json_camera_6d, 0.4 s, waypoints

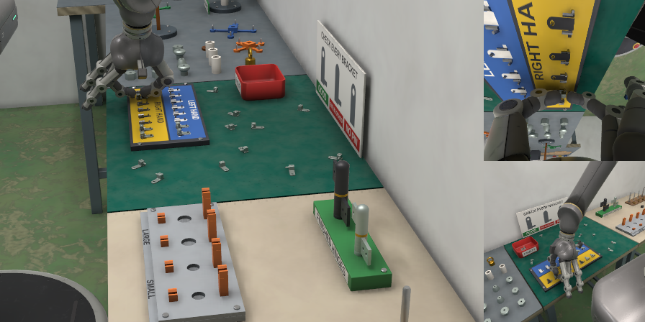R -232 -147 1797, -9 69 72, -98 5 -17, 8, tips 0 -17 158, 30 112 167, 0 14 160, -30 114 166. Camera 1446, -2 -90 -43
{"arm": {"position": [-0.232, -0.147, 1.797], "rotation": [0.149, 0.719, -0.678, -0.985, 0.046, -0.167], "gripper": 0.008, "thumb": [0.000, -0.017, 0.158], "index": [0.030, 0.112, 0.167], "middle": [0.000, 0.014, 0.160], "ring": [-0.030, 0.114, 0.166]}}

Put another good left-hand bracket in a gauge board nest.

{"arm": {"position": [-0.230, -0.158, 1.791], "rotation": [0.141, 0.720, -0.679, -0.986, 0.043, -0.159], "gripper": 0.009, "thumb": [0.000, -0.017, 0.158], "index": [0.030, 0.124, 0.158], "middle": [0.000, 0.015, 0.160], "ring": [-0.030, 0.124, 0.158]}}
